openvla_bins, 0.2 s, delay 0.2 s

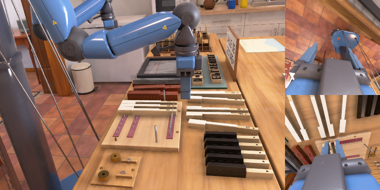R 132 -6 736, 8 90 43, -18 44 -88, 22. L -161 -264 1244, 9 90 43, 17 41 -90, 94. Base. Camera 1294, -9 -90 -43

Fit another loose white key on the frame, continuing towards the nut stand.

150 138 130 128 128 128 60 128 128 128 128 128 128 255 128 128 128
